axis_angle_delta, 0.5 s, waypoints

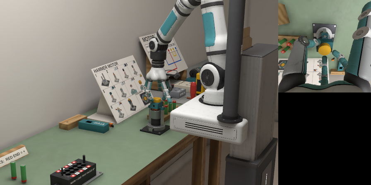R 406 -131 1009, 0 3 -100, 77 63 2, 49, tips 0 -32 147, 113 -37 129, 19 26 147, -19 26 146, -111 -36 130. Base. Camera -528 1589 1594, 49 -82 -27, -86 -52 0

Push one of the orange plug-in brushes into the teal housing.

position: 1.6 -3.6 3.2; rotation: -0.08 -0.11 -0.99 22.2; gripper: 2.6; thumb: 0.0 1.1 0.0; index: 0.0 0.0 0.0; middle: -0.7 -0.9 0.0; ring: 0.7 -1.0 0.0; little: -0.1 -0.1 -0.1
base: 0.0 0.0 0.0
